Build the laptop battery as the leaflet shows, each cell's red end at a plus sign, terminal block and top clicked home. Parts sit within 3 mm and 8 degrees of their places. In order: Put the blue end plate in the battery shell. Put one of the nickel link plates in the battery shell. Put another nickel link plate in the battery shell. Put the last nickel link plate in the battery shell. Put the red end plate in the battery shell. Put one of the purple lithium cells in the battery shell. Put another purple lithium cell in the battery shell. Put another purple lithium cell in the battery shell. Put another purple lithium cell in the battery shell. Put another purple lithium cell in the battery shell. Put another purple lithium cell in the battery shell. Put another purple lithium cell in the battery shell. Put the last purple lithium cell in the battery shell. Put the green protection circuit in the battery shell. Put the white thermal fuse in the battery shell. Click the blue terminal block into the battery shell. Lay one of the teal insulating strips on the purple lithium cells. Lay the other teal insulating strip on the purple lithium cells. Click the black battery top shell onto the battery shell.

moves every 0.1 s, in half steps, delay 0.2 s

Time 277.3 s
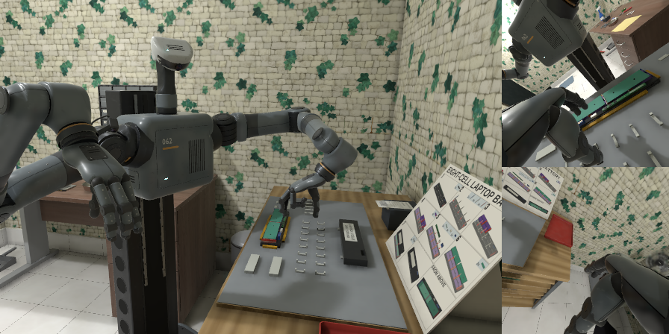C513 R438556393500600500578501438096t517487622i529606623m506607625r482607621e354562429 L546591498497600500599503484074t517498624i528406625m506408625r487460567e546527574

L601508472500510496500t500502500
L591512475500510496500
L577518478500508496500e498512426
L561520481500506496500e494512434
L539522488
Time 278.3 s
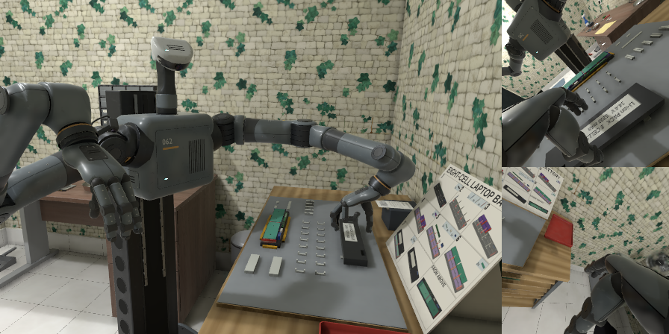C513 R439555393500600501578501438096t517487622i529606623m506607625r482607621e354562429 L575599490499600500597501475075t517499624i528407625m506407625r487460567e546535547

hold
hold
L500506500
L498512498
L498522498
L500528500t500499500i500501500m500503500
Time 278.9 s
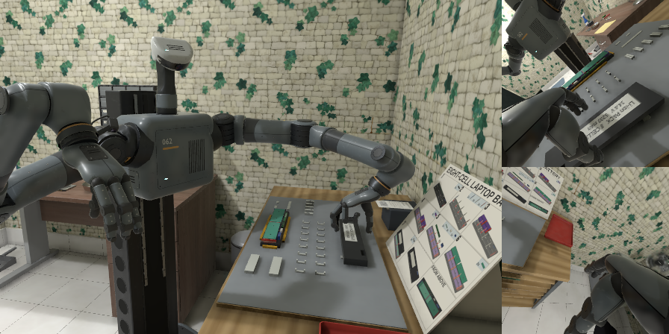C513 R438555393500600501578501438096t517487622i529606623m506607625r482607621e354562429 L575600490499600500597501475075t517499624i528407625m506407625r487460567e546536547

L500526500t500497500i500504500m500505500
L500522500
L500512500t500497500i500504500m500505500
L500504500t500497500i500504500m500505500
L500502500t500497500i500504500m500505500
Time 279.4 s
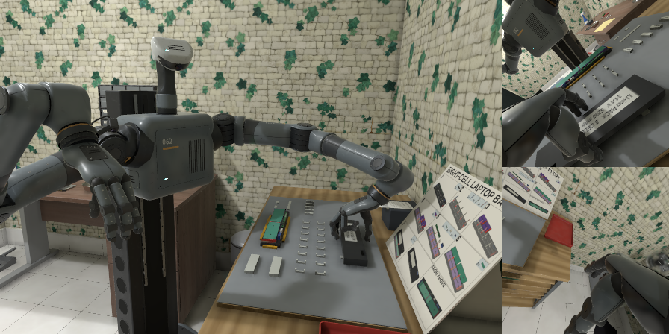C513 R439555393500600501578501438096t517487622i529606623m506607625r482607621e354562429 L575606489499600500597501475068t517497624i527411625m506412625r487460567e545539546

Lt500497500i500504500m500505500
Lt500497500i500504500m500505500
Lt500497500i500504500m500505500
Lt500497500i500504500m500505500
Lt500501500i500504500m500499500
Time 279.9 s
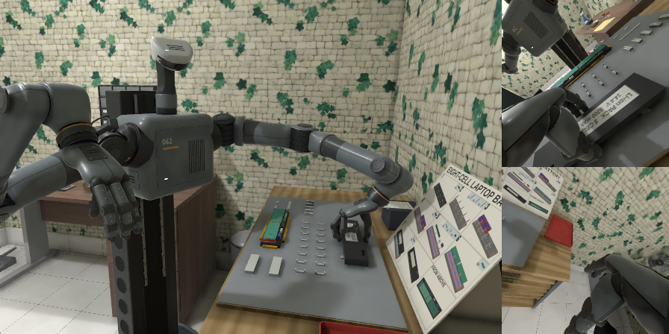C513 R438555393500600501578501438096t517487622i529606623m506607625r482607621e354562429 L575606489499600500597501475059t517493624i527416625m506419625r487460567e545539546

Li500505500m500499500
Li500500499m500501500
Lt500489500i500503500m500507499r500500498
Lt501478498i499507499m500511497r500500497
Lt502471496i499512498m500513496
Li499512498r500500497
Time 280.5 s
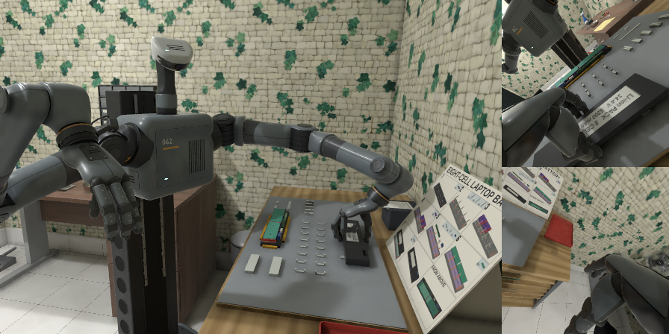C513 R439555393500600501578501438096t517487622i529606623m506607625r482607621e354562429 L575606489499600500597501475055t517492624i527420625m506421625r487460566e545539546

Lt502473496i499514498m500516496r500500497
Lr500500497
Lr500500497
L500498500r500500497
L500490500
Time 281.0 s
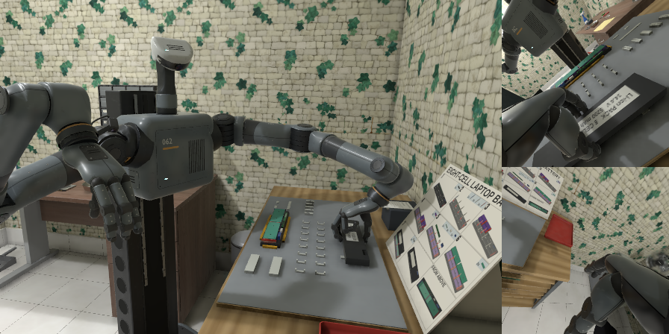C513 R439555393500600501578501438096t517487622i529606623m506607625r482607621e354562429 L575606489499600500597501475053t517491624i527421624m506422624r487460561e545539546

L500480500t502472496m500515497r500499497
L494466502
Re500498500 L486458507e505474520
L469460518m500515496r500499499e509470546
L446466529e510472568
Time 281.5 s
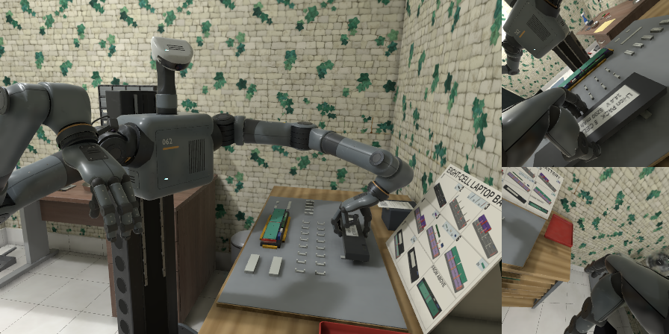C513 R439556393500600501578501438096t517487622i529606623m506607625r482607621e354562429 L574600490499600500597501475053t517491624i527421624m506422625r487459557e546535549

L426474538e506476580
L412480545500502502500e499474584
L403486549
L397492552
L397500552
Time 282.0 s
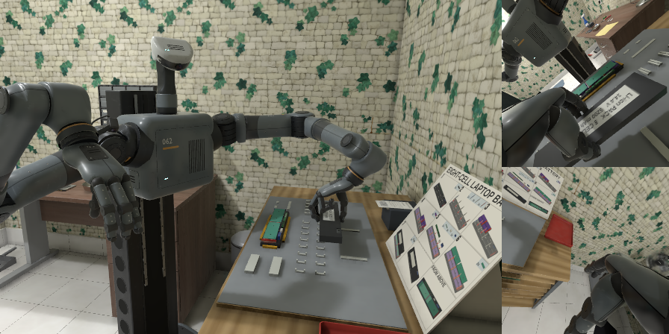C513 R439555393500600501578501438096t517487622i529606623m506607625r482607621e354562429 L550593502500600500597500474053t517491624i526421624m506422625r487458557e546528570

L401504550e481480563
L410510545
L424512538
L438518531
L453520525
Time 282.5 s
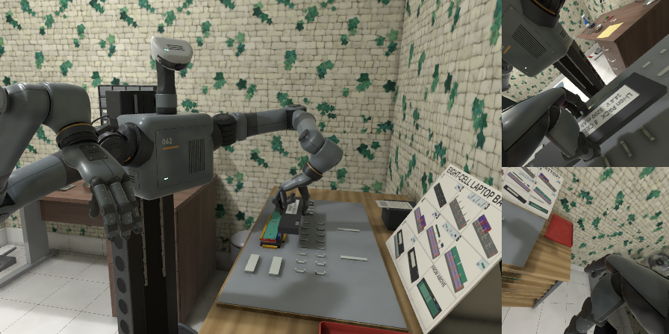C513 R438555393500600501578501438096t517487622i529606623m506607625r482607621e354562429 L526595514500600500597500474053t517491624i526421624m506422625r487458557e541524587

L471522516
L484522507
L492516502
L498506500
hold
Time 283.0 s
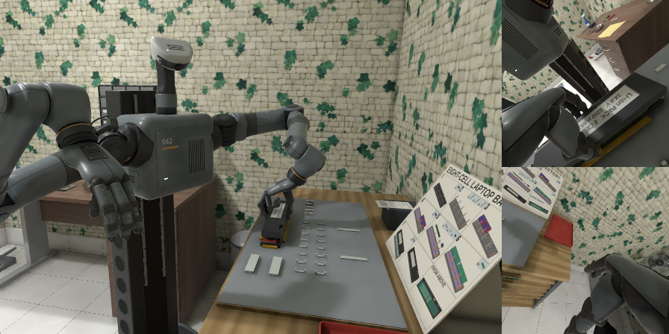C513 R439555393500600501578501438096t517487622i529606623m506607625r482607621e354562429 L520600517499600500597501474053t517491624i526421624m506422625r487458557e540525590

hold
hold
L498508500
L496514498500502500500
L496514498
L498512500
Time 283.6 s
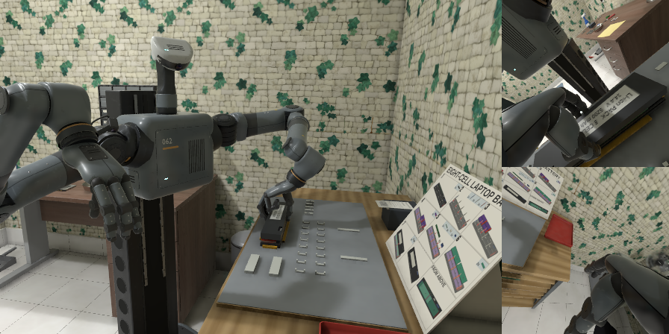C513 R438555393500600501578501438096t517487622i529606623m506607625r482607621e354562429 L520602517499600500596501474053t517491624i526421624m506422625r487458557e541526590

L500510500
L500508500
L500508500
L500506500
L500504500
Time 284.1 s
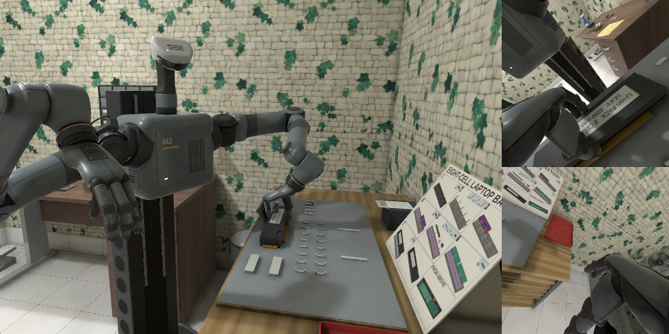C513 R439555393500600501578501438096t517487622i529606623m506607625r482607621e354562429 L520605517499600500596501474053t517491624i526421624m506422625r487458557e541527589

hold
hold
L500506500t502468494i499516498m500517495r500499500
L500510500t503463492i499518497m500519494
L500514502t503462492
L502518500m500519494
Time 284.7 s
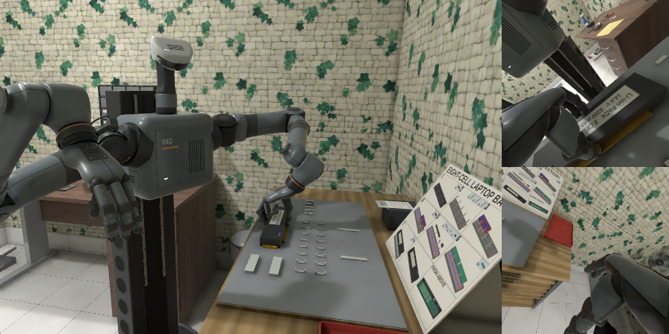C513 R438555393500600501578501438096t517487622i529606623m506607625r482607621e354562429 L520605517499600500596501474053t517491624i526421624m506422624r486457557e541528589

L502520500e504502492
L502522502
L502522500
hold
hold
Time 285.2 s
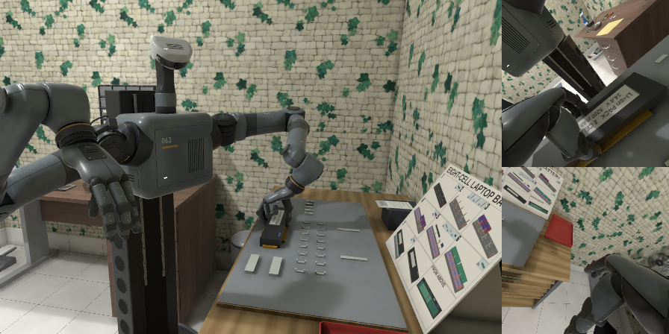C513 R438555393500600500578500438096t517487622i529606623m506607625r482607621e354562429 L519606517499600500596501474053t517492624i526422624m506423624r486457557e541527589

L502516500
L502508500
L502504500
L502500500
L502496500
L502492500
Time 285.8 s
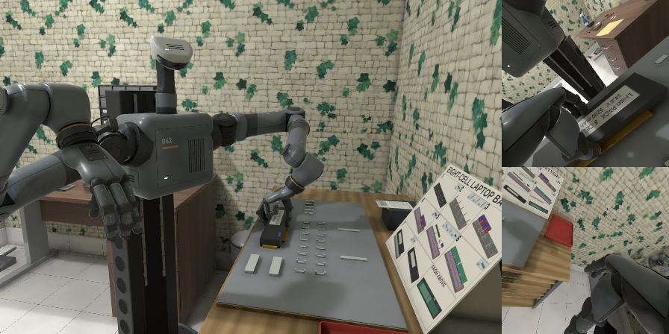C513 R438556393500600501578501438096t517487622i529606623m506607625r482607621e354562429 L520605517499600500596501474053t517492624i526421624m506422624r486457557e541527589

hold
L500492500
hold
hold
hold
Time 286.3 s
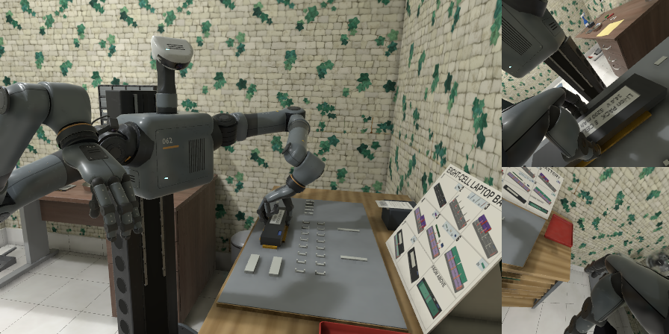C513 R439555393500600501578501438096t517487622i529606623m506607625r482607621e354562429 L520604517499600500596501474053t517492624i526421624m506422624r486457557e541527589

hold
L498500500
L498504500
L500504500
L500500500t502470495i499514498m500514496
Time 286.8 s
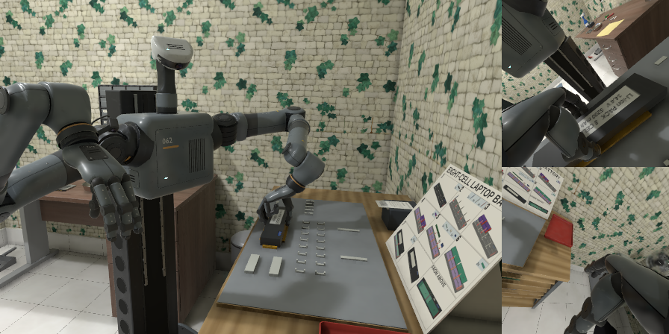C513 R439555393500600501578501438096t517487622i529606623m506607625r482607621e354562429 L520605517499600500596501474053t517492624i526421624m506422624r486457557e541527589

Lt500490500i500505500m500505499
Lt500501500i500499500m500499500
Lt500501500i500499500m500499500
Lt500501500i500498500m500498500
Lt500502500i500498500m500498500
Lt500504500i501494500m500493500r500501501
Lt500508500i501489500m500488500r500501505
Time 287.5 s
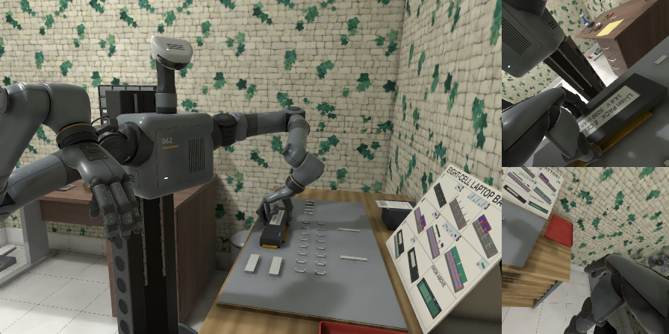C513 R438555393500600501578501438096t517487622i529606623m506607625r482607621e354562429 L520605517499600500596501474059t517495624i527419625m506419625r486457557e541527589

Lt500510500i501486500m500485500r500503507
Lt500506500r500502507
Lr500501505
Lt500499500
Lr500500502
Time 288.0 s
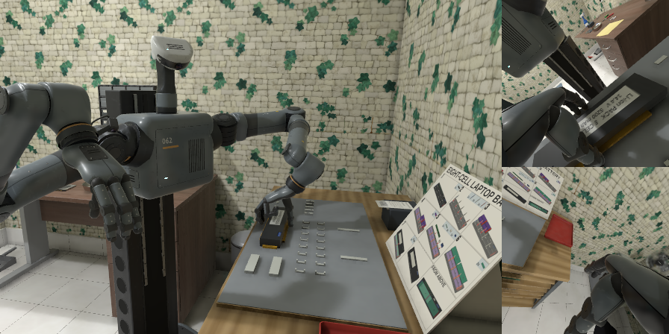C513 R438555393500600501578501438096t517487622i529606623m506607625r482607621e354562429 L520605517499600500596501474084t517504624i528404625m506404625r487460565e541527589

L500498500
L500496500
L500488500
L500478500
L500470500
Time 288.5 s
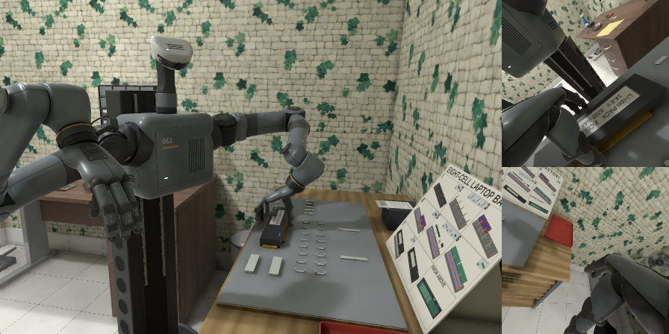C513 R439555393500600501578501438096t517487622i529606623m506607625r482607621e354562429 L520604517499600500596501474083t517503624i528404625m506403625r487460567e541526589

L500468500
L500478500
L500488502
hold
hold
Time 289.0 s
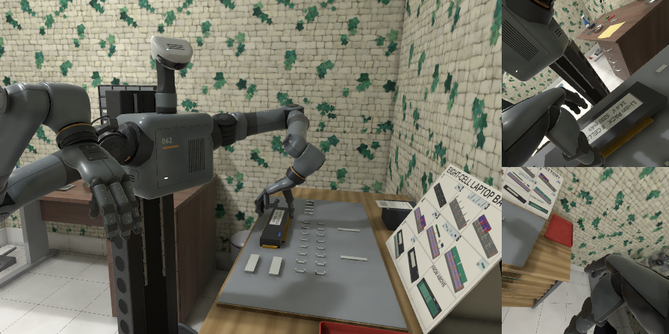C513 R438555393500600501578501438096t517487622i529606623m506607625r482607621e354562429 L520597517499600500596501474083t517503624i528404625m506403625r487460567e540524590

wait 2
L500490500
L500476500
L498460500
L492446500
L480434503
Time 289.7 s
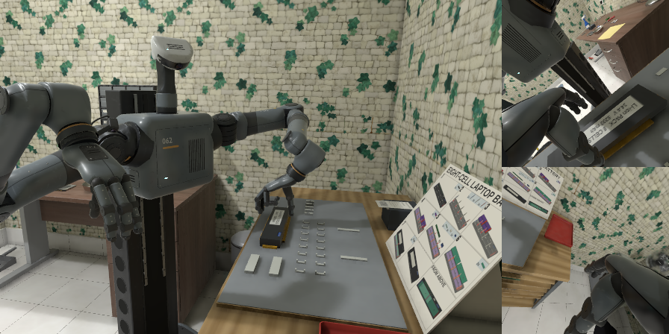C513 R439555393500600501578501438096t517487622i529606623m506607625r482607621e354562429 L520594517499600500596501474083t517503624i528404625m506403625r487460567e540522591

L466430506
L452444509
L446466509e488478509
L454486507
L468500504
